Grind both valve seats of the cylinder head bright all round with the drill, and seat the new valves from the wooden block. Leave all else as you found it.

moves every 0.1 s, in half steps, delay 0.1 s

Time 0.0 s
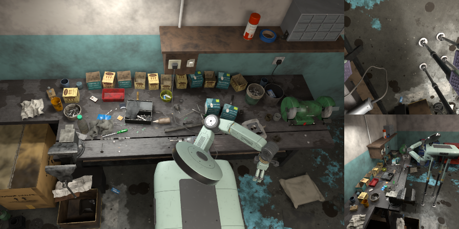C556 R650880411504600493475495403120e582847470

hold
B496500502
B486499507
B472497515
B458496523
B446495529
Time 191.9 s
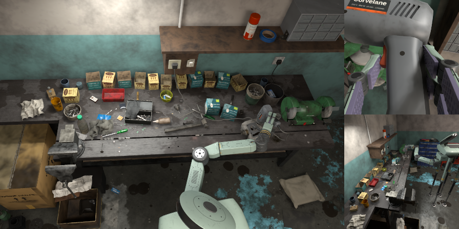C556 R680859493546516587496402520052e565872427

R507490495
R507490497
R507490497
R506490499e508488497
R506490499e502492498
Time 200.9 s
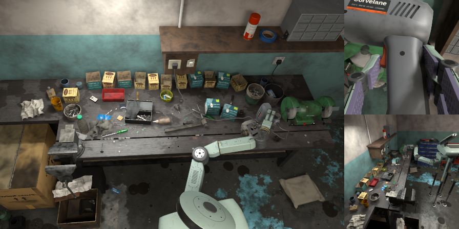C556 R679859496547518586495403523052e564871427

R492492497
R495492495
R493492493
R495492491
R495494493
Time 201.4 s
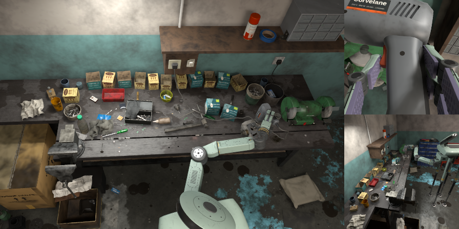C556 R677858495547517586495403522052e563872427

R497494493
R497494492
R497492492
R497492492
R499494492
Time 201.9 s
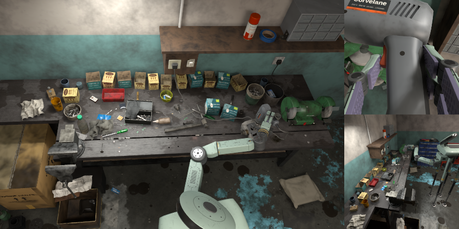C556 R677859494547516587494402521052e562873428

R501494492
R501494490
R501494490
R503494492
R503494492
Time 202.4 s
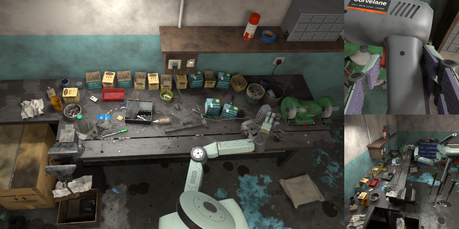C556 R678859492547515587494402520052e562873427

R505494493
R505492493e510484497
R507492493
R507492493
R507492495
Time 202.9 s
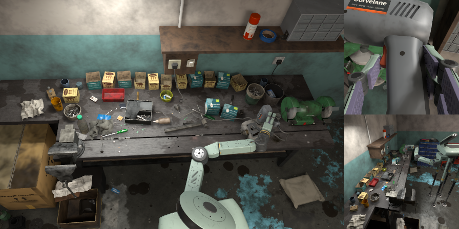C556 R679859492547516587495402520052e563872427

R507492495
R507492497
R507492497
R506492499
R506492499
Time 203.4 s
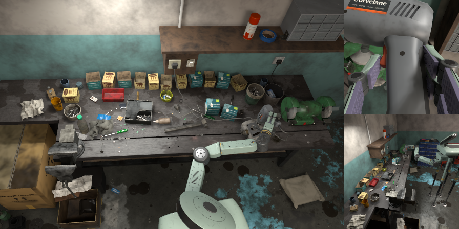C556 R681859493546516587497402520052e566871426

R506490499
R504490499
R504490501
R504490501
R504490503
